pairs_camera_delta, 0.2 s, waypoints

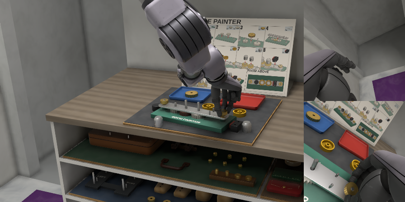R 225 30 1368, 7 93 35, 61 -32 73, 22, tips 15 28 124, 22 66 125, 5 64 125, -12 41 57, -27 38 53. L -690 -212 1708, 7 93 36, -11 36 -92, 96, tips 15 12 123, 26 -105 124, 5 -106 125, -16 -106 122, -40 -102 103. Base. Camera 599, -7 -93 -36

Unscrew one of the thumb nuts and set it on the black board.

R: position x=+6 y=-1 z=-1 rotation rx=+0.3 ry=-1.8 rz=-0.5 grip=+1 thumb thumb_x=+0 thumb_y=+0 thumb_z=+0 index index_x=+0 index_y=+0 index_z=+0 middle middle_x=+0 middle_y=+0 middle_z=+0 ring ring_x=+0 ring_y=+0 ring_z=+0 little little_x=+0 little_y=+0 little_z=+1 | L: position x=+0 y=+0 z=+0 rotation rx=+0.0 ry=+0.0 rz=+0.1 | base forward=+0 left=+0 turn_left=+0.0
